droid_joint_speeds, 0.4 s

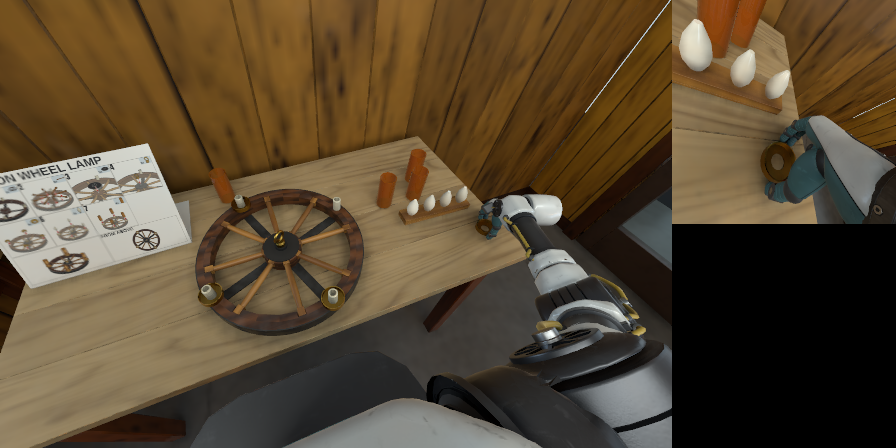R joints 10 49 58 48 -41 2, 411 -666 815, 0 0 -100, 90 -43 0, 65, tips 15 6 124, 23 86 125, 7 87 125, -10 40 66, -21 39 59. Torso joints 407. Base. Camera 66 -32 1503, 58 -21 -78, -34 -94 0

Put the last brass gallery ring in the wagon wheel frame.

[0.00, 0.00, 0.00, 0.00, 0.00, 0.00, 0.45, 0.000, 0.013, 0.000, 0.000, -0.017, 0.000, 0.000, -0.013, 0.000, 0.000, 0.000, 0.000, 0.000, 0.000, 0.000, 0.000, 0.000, 0.000, 0.000]
